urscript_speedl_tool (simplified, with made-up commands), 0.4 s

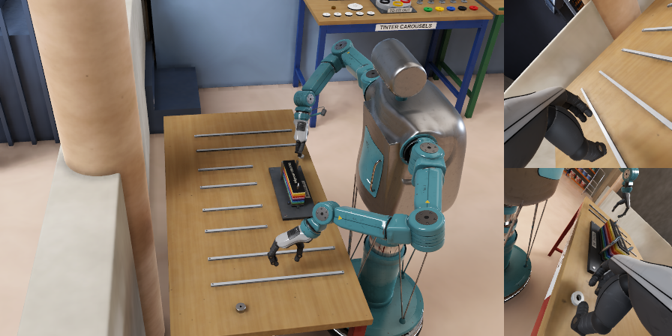R 233 1312 1810, 0 100 0, -22 0 -98, 20, tips 17 22 106, 17 71 108, 6 43 74. L 137 1248 1162, 0 100 0, 99 0 14, 51, tips 15 -13 125, 21 -79 125, 4 -80 126. Base. Camera 1333, 2 61 79, 100 -2 0

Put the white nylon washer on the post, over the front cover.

right: speedl(in_tool([0.001, -0.001, 0.003, -0.01, -0.01, -0.02]), a=5)
right: rq_move(202)
right: set_thumb([0.000, 0.000, 0.000])
right: set_index([0.000, 0.000, 0.000])
right: set_middle([0.000, 0.000, 0.000])
left: speedl(in_tool([0.000, 0.000, 0.000, 0.00, 0.00, 0.00]), a=5)
left: rq_move(118)
left: set_thumb([0.000, 0.000, 0.000])
left: set_index([0.000, 0.000, 0.000])
left: set_middle([0.000, 0.000, 0.000])
set_base([0.000, 0.000, 0.000])
